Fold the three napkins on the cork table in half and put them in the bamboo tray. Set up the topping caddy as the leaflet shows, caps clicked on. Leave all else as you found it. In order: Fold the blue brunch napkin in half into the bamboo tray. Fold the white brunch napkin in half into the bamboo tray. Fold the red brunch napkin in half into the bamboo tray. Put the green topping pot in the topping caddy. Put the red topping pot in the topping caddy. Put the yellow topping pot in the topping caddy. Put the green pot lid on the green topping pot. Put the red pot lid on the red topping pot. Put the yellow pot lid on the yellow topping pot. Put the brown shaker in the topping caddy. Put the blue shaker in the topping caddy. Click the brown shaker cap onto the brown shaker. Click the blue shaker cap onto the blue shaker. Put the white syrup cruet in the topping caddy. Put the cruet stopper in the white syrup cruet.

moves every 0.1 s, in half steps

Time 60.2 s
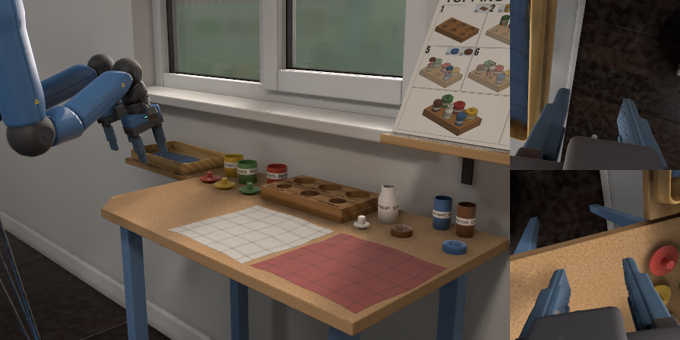C515 R432594640519597518571474566059e381562566 L403594680516598514428521433056e323559643

R505522439484500518500 L489516418489500512500
R505524442485500516500 L490518423488500513503
R505520453488500513500 L493518437489500512500
R505514469489500509500 L497516453493500507500
R502506483 L499508475
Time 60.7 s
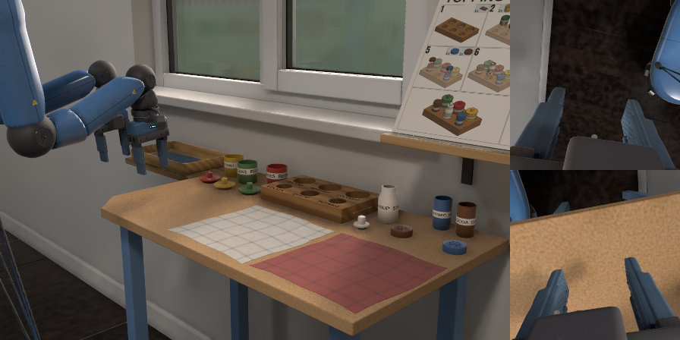C515 R434599628506600506573491568059e381562564 L401599662506600507427509432059e323560639

hold
R500500500
hold
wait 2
B500499500
B500494500
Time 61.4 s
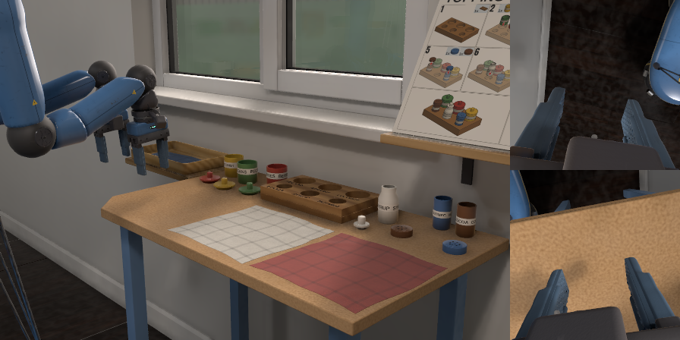C515 R434599627507600506573491568059e381562564 L402599662506600506427509432059e323560639

L500500500 B500487500
L501500499499500501500 B500480500
B500474500
B500468500
B499463499
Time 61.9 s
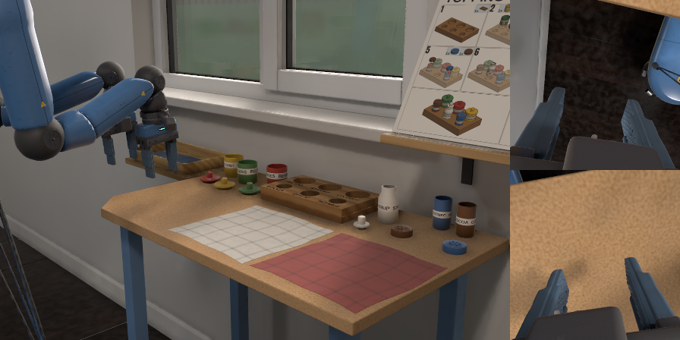C515 R442599619507600506573491568059e390562555 L410599654506600505427508432059e331560631

B499458499
B500453500
B500449500
B500446499
B499444499
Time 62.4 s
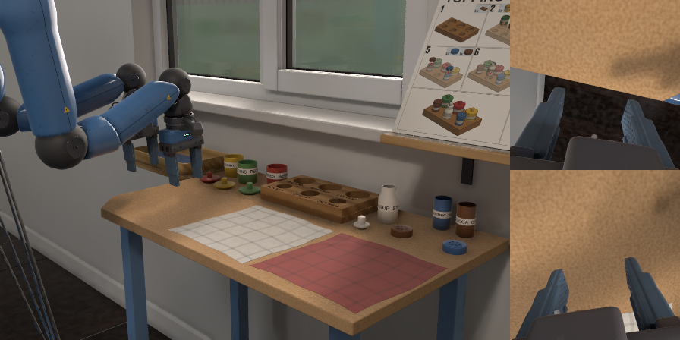C515 R458599601507600506573491568059e408562535 L426599636506600505427508432059e349560611

B500441500
B500440500
B500440499
B499441499
B499441500
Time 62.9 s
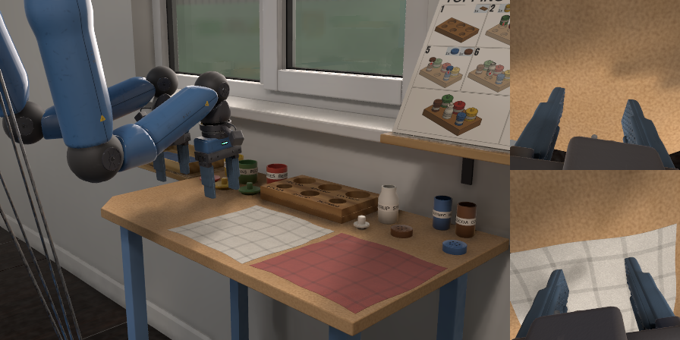C515 R480599576507600506573491568059e430562511 L448599611506600506427508432059e372560586

B499443500
B500445499
B500449499
B500452500
B500457500
